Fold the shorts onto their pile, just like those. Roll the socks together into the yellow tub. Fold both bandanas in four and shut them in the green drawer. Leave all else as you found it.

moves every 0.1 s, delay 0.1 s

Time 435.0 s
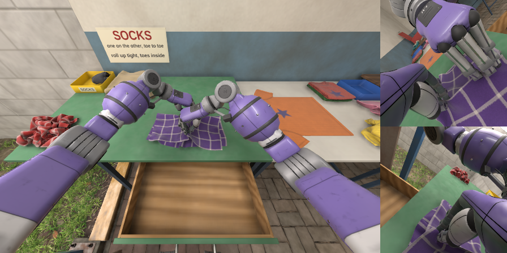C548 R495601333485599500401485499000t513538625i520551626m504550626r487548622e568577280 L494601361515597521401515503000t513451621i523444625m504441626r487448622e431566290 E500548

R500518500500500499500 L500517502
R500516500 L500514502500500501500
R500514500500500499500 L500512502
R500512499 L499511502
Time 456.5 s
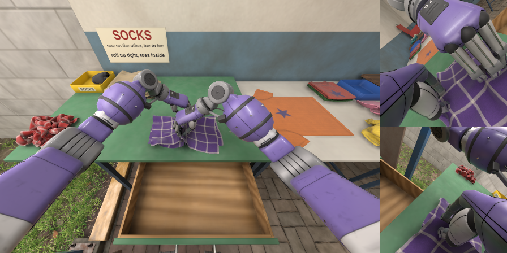C548 R492601331489599500401489496000t516547621i521561625m504558624r487555622e566576281 L489601359510598518401511498000t517454621i521439626m504440625r487446622e428565289 E500548

R506479498499500502500 L505480497500501499500
R505480497499500503500 L505480497
R505480497500500503500 L506479498501500499500
R505481497500500502500 L506480498501500499500
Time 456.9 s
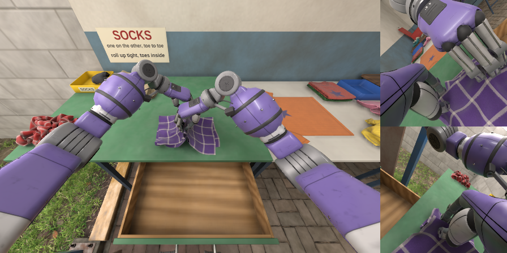C548 R494592330485599500401485496000t516547621i521561625m504558624r487555622e568574282 L492592358511598518401512499000t517454621i521439626m504440625r487446622e428563290 E500548

R506480498500501502500 L505479497500501499500
R505480498499501502500 L505480497500501499500
R505479498499500502500 L506480498
R505479498500500502500 L506480498500500498500
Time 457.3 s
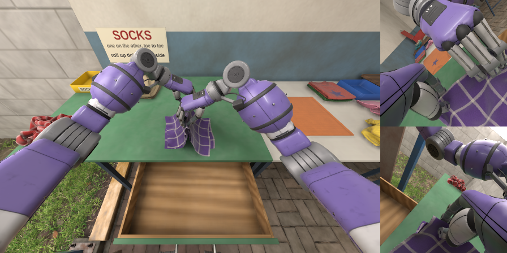C548 R496583329482598500402482497000t516547621i521561625m504558624r487555622e570572283 L494583357513597519401513500000t517454621i521439626m504440625r487446622e428560292 E500548

R505481498500500503500 L506480498
R505481498 L505480497500501499500
R505481498500500502500 L505481497
R503488498 L503488499
